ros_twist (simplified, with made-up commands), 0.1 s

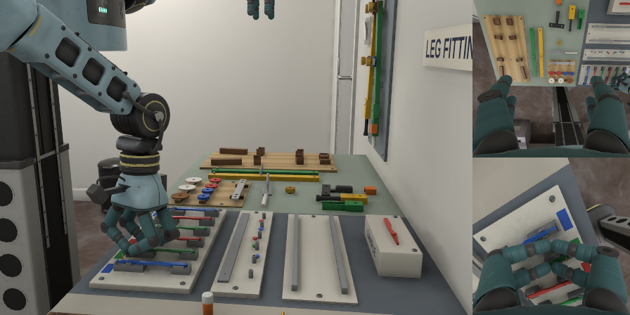R 277 -330 9, -4 -7 -100, -88 47 0, 0, tips 19 -7 110, 19 7 109, -19 8 109, -19 -8 109. L 434 125 409, 0 0 -100, 0 -100 0, 112, tips 19 66 131, 19 -66 131, -19 -66 131, -19 66 131. Base. Camera 515 -957 316, -13 97 -23, 99 13 -1

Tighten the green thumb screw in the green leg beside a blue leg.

right_twist: {linear: {x: -0.031, y: 0.029, z: -0.002}, angular: {x: 0.00, y: 0.00, z: -1.92}}
right_gripper: {position: 0.000}
right_thumb: {thumb_x: 0.000, thumb_y: -0.005, thumb_z: -0.014}
right_index: {index_x: 0.000, index_y: -0.003, index_z: -0.019}
right_middle: {middle_x: 0.000, middle_y: -0.004, middle_z: -0.018}
right_ring: {ring_x: 0.000, ring_y: -0.001, ring_z: -0.017}
left_twist: {linear: {x: 0.000, y: 0.000, z: 0.000}, angular: {x: 0.00, y: 0.00, z: 0.00}}
left_gripper: {position: 0.112}
left_thumb: {thumb_x: 0.000, thumb_y: 0.000, thumb_z: 0.000}
left_index: {index_x: 0.000, index_y: 0.000, index_z: 0.000}
left_middle: {middle_x: 0.000, middle_y: 0.000, middle_z: 0.000}
left_ring: {ring_x: 0.000, ring_y: 0.000, ring_z: 0.000}
cmd_vel: {linear: {x: 0.000, y: 0.000}, angular: {z: 0.00}}
